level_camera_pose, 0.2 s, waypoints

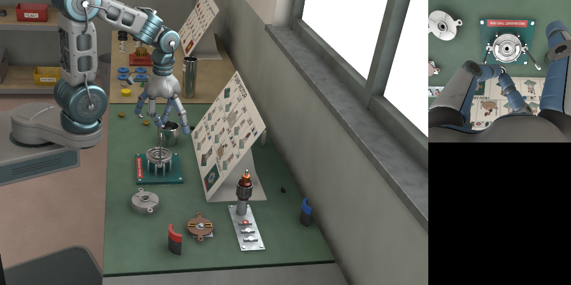R -107 719 1351, 0 100 -1, 57 1 82, 1, tips 0 -10 157, 97 0 156, 0 10 157, -98 0 156. Base. Camera 919, 4 50 86, 100 -8 0
R473680588500600499557501582001t500500500i500500500m500500500r500500500 B500500500

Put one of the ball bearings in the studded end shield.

R472691591500600500558500582000t500510494m500485491
